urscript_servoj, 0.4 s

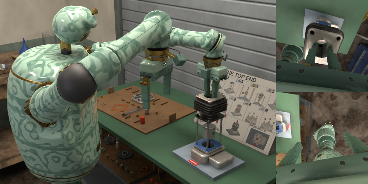R joints 141 47 -102 103 -103 130 -144, 402 -231 416, 0 0 -100, -44 -90 0, 110. L joints 114 11 -100 56 146 -116 124, 586 97 292, 0 1 -100, 67 -75 0, 27. Torso joints 353. Base. Camera 470 -1203 833, -12 92 -38, 99 12 -3
servoj([2.4527, 0.8200, -1.7776, 1.8042, -1.7986, 2.2734, -2.5084]) # right
rq_move(0) # right
servoj([1.9824, 0.1970, -1.7430, 0.9822, 2.5418, -2.0196, 2.1726]) # left
rq_move(193) # left
set_torso([0.353])
set_base([0.000, 0.000, 0.0000])

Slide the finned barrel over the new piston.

servoj([2.4538, 0.8243, -1.7757, 1.8114, -1.7978, 2.2733, -2.5046]) # right
servoj([1.9776, 0.2049, -1.7433, 1.0018, 2.5315, -2.0083, 2.1775]) # left
rq_move(168) # left
set_base([0.000, 0.000, 0.0003])
